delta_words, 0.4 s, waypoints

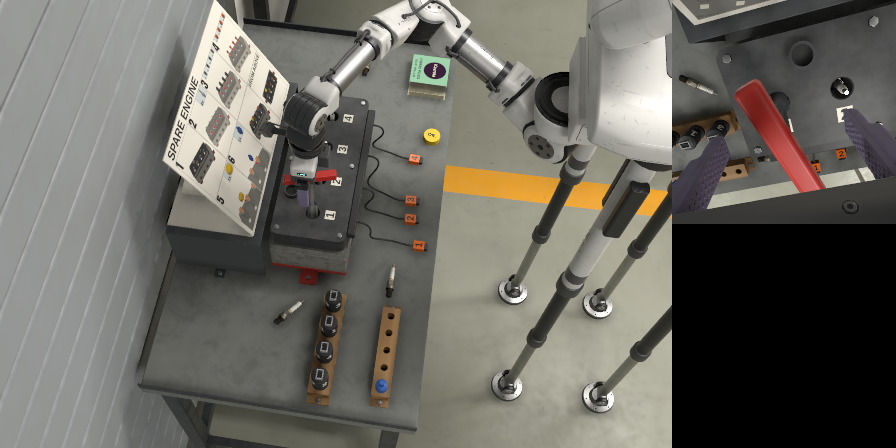R -59 1402 882, -1 100 0, 16 0 99, 97. Base. Camera 1681, 0 87 48, 100 0 0

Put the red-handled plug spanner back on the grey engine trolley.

R right 8 near 12 close 62 B500500500
